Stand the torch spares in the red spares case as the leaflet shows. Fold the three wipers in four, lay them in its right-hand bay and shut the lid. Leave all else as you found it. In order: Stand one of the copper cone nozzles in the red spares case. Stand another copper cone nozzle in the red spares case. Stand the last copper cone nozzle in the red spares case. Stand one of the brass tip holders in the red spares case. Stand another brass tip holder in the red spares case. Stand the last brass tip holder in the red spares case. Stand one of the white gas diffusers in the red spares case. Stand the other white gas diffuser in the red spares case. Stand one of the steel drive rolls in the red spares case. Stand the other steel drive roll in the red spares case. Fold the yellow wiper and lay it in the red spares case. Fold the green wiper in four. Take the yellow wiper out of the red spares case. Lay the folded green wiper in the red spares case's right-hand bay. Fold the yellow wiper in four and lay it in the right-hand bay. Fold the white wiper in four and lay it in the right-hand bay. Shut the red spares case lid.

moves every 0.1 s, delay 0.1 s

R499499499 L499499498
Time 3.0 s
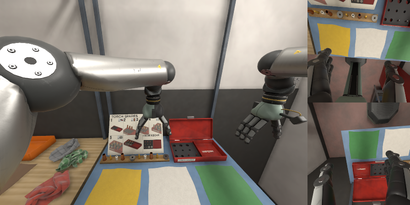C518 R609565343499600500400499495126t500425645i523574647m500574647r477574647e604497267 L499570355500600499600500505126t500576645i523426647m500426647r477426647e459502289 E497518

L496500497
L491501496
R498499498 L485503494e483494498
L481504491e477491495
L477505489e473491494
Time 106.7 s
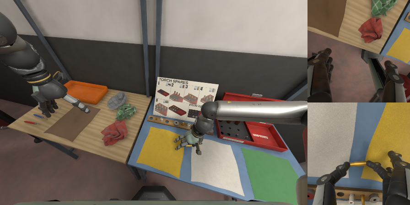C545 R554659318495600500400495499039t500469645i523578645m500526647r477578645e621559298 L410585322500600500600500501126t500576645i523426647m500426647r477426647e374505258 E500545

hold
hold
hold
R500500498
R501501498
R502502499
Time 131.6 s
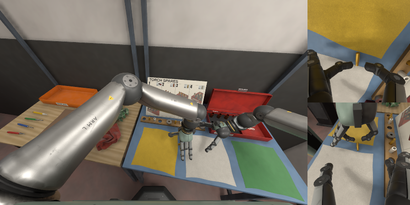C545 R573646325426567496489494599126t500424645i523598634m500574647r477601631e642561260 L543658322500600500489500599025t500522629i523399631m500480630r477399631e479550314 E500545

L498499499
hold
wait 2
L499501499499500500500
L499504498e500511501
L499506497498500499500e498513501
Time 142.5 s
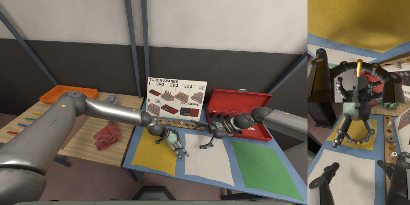C545 R565644325426567499492493599092t500442645i523598634m500552646r477600632e643562260 L540657322567574504491503600008t500515629i523414642m500490630r477414642e424571319 E500545

R487497499t500508500m500488500
R487497499500501500500t500509500m500488500
R487497498500501500500t500509500m500488500
R487497498501502500500t500509500m500488500
R487497498501502500500t500508500m500488500
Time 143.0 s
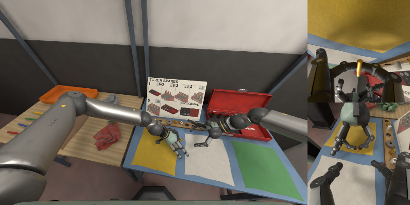C545 R559643325426567501495493600065t500452645i523598634m500535647r477600632e643562260 L540657322567574504491503600008t500515629i523414642m500490630r477414642e424571319 E500545

R489497498t500509500m500488500
R491497499500501500500t500509500m500489500
R492497499t500510500m500495500 L499499499
R494498499t500511500m500495500
Rt500512500
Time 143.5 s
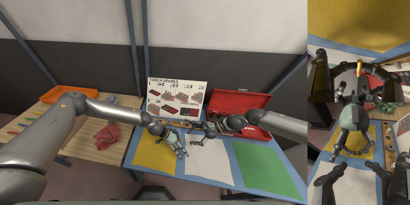C545 R554642324426567502497493600040t500464645i523598634m500522647r477600632e642563261 L540657322567574504491503600008t500515629i523414642m500490630r477414642e424571319 E500545

Rt500512500
Rt500502499m500497499
Rt500504499i500504497m500493498r500501499
Rt500503499i500505496m500501500r500503498
Rt500505500m500502501
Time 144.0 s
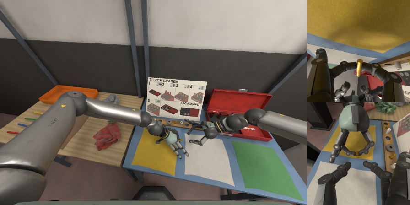C545 R554642324426567502497493600025t500473645i523600632m500517645r477600632e642563261 L540657322567574504491503600008t500515629i523414642m500490630r477414642e424571319 E500545

hold
Rt500501500m500499500
Rt500503499i500499500m500493498r500499501
Rt500502500i500501499m500501500r500501500
Ri500502498m500502500
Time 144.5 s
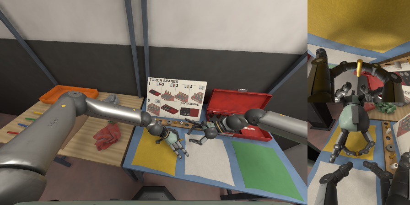C545 R554642324426567502497493600021t500477644i523599632m500516646r477602630e642563261 L540657322567574504491503600008t500515629i523414642m500490630r477414642e424571319 E500545

Rm500504501
hold
hold
Ri500503497
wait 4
R498498499
hold
hold
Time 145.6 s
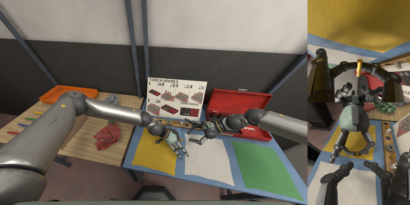C545 R554642324426567502497493600024t500478645i523600631m500520646r477601630e642562261 L540657322567574504491503600008t500516629i523414642m500490630r477414642e424571319 E500545

hold
R496502498
R494504498
R492506498501501501500
R490507498
R491507498
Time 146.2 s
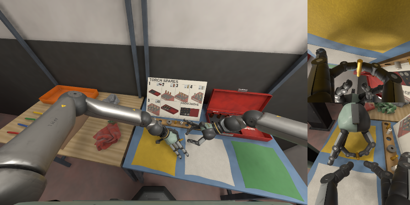C545 R551645324425566503497492600024t500478645i523600631m500520646r477601630e642564262 L540657322567574504491503600008t500515629i523414642m500490630r477414642e424571319 E500545

R493505498
R496503498
hold
R499499499
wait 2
R497501500
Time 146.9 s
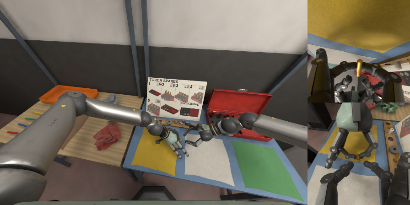C545 R549647324425566504498492600024t500478645i523600631m500520646r477601630e641565263 L540657322567574504491503600008t500515629i523414642m500490630r477414642e424571319 E500545

R494504500
R493506499
R492505499
R493505499
R494504499
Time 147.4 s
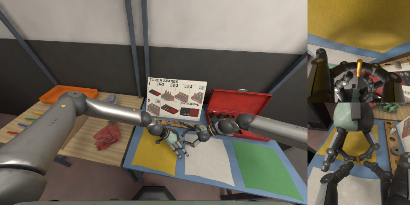C545 R546650324425566503497492600024t500478645i523600631m500520646r477601630e640567265 L540657322567574504491503600008t500515629i523414642m500490630r477414642e424571319 E500545

R496502499
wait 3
Rt500503500i500502498m500497500
Rt500504500m500495500
Rt500504500
Rt500504500m500495500
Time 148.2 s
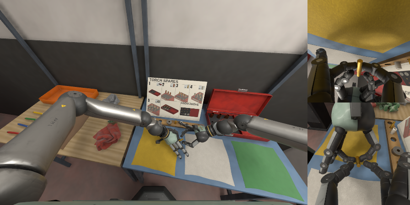C545 R545650324425566504498492600018t500481645i523600632m500517647r477601630e640567266 L540657322567574504491503600008t500515629i523414642m500490630r477414642e424571319 E500545

Rt500504500m500495500
Rt500504500m500495500
Rt500504500m500495500
Rt500504500m500495500
Rt500504500m500499500
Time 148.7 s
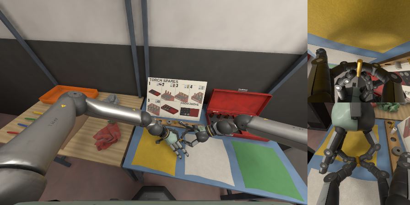C545 R545650324425566504498492600008t500485645i523600632m500511647r477601630e640567266 L540657322567574504491503600008t500515629i523414642m500490630r477414642e424571319 E500545

Rt500502499m500495498r500501499
Rt500505497i500500499m500490495r500498501
Rt500507496i500496503m500486493r500495504
Ri500494505m500487494r500493506
Rt500508497i500495504r500494505
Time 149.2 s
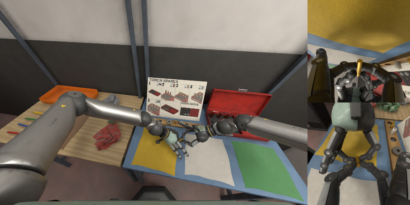C545 R545650324425566504498492600005t500487644i523595636m500509646r477596635e640567266 L540657322567574504491503600008t500515629i523414642m500490630r477414642e424571319 E500545

Ri500497502r500496503
Ri500497502r500496502
hold
Ri500497502
hold
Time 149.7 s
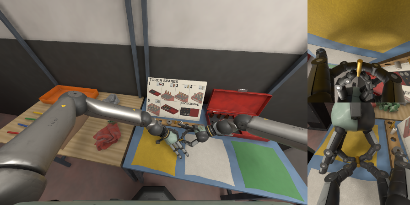C545 R545650324425566504498492600005t500487644i523590639m500509646r477586642e640567266 L540657322567574504491503600008t500515629i523414642m500490630r477414642e424571319 E500545

hold
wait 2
Rt500504499m500494498r500502499
Rt500501500m500499500r500501500
Rt500499500m500501500
hold
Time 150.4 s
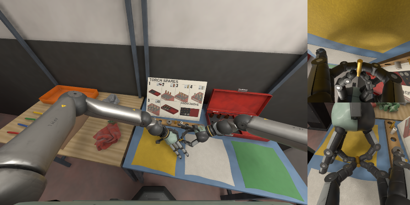C545 R545650324425566504498492600007t500486645i523588641m500511647r477585643e640567266 L540657322567574504491503600008t500515629i523414642m500490630r477414642e424571319 E500545

Rt500499499m500501499
Rt500498500i500501499
Rt500497500i500503498m500504500r500503498
hold
Ri500504497r500504497
Ri500507495r500509494
Ri500509493r500511492
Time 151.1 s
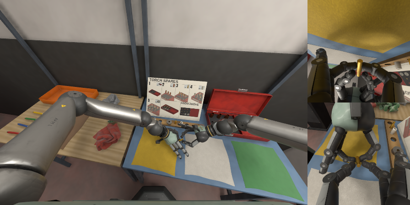C545 R545650324425566504498492600015t500483645i523591639m500515647r477588640e640567266 L540657322567574504491503600008t500515629i523414642m500490630r477414642e424571319 E500545

Ri500509493r500511492
hold
R500500499i500504496r500504496
Ri500503497r500504497
Ri500503497
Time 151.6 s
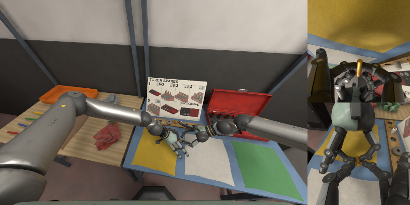C545 R546651324425566504497492600015t500482645i523600632m500515647r477600632e640567266 L540657322567574504491503600008t500515629i523414642m500490630r477414642e424571319 E500545

hold
hold
Rt500503500m500497500
Rt500504500i500503497m500495500
hold
Rt500504500m500495500
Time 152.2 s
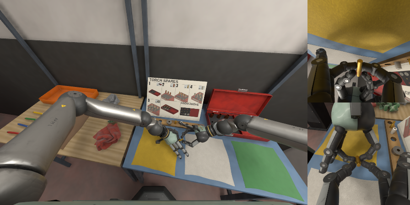C545 R546651324425566504498492600009t500485645i523599632m500512647r477602630e640567266 L540657322567574504491503600008t500515629i523414642m500490630r477414642e424571319 E500545

Rt500504500m500495500
Rt500501500m500497499
Rt500503498i500502498m500493496r500498502
Rt500506497i500499501m500488494r500494505
Rt500508496i500496503m500487494
Rt500508497i500494504r500494505
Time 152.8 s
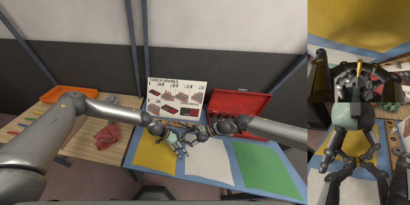C545 R546651324425566504498492600005t500487644i523597634m500510646r477598633e640567266 L540657322567574504491503600008t500515629i523414642m500490630r477414642e424571319 E500545

Ri500494504r500494505
Ri500493504r500493505
Ri500493504
Ri500493504r500496503
Ri500493504r500495503
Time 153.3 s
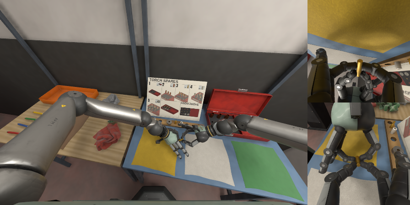C545 R546651324425566504498492600005t500487644i523587641m500510646r477590639e640567266 L540657322567574504491503600008t500515629i523414642m500490630r477414642e424571319 E500545

Ri500493504
Ri500493503r500498501
Rr500498501
Ri500497501r500497501
hold
Rr500497502
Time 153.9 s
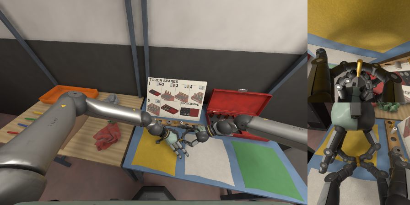C545 R546651324425566504498492600005t500487644i523578645m500510646r477583643e640567266 L540657322567574504491503600008t500515629i523414642m500490630r477414642e424571319 E500545

Rr500496502 Lt500498499i500499499m500503499
Lt500499500i500499500m500501500
Rr500498501 Lt500501500m500499500
Rr500499500 Li500498499
Lt500502499m500499499
Li500499499m500499499r500499499
